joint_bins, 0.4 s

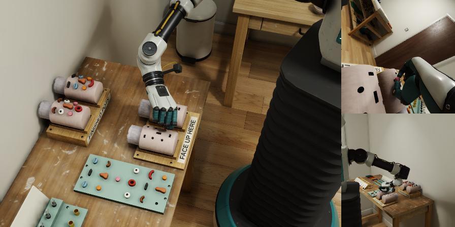R joints -21 67 94 138 -46 -115, 364 -371 90, 47 25 -85, 26 88 40, 2, tips 17 34 106, 18 58 108, 6 44 67, -10 42 60, -21 40 54. Torso joints 446. Base. Camera 948 95 1107, -50 -38 -78, -61 79 1

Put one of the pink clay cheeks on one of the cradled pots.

134 120 126 117 124 134 1 128 128 128 128 128 128 128 128 128 128 128 128 128 128 128 128 128 128 128
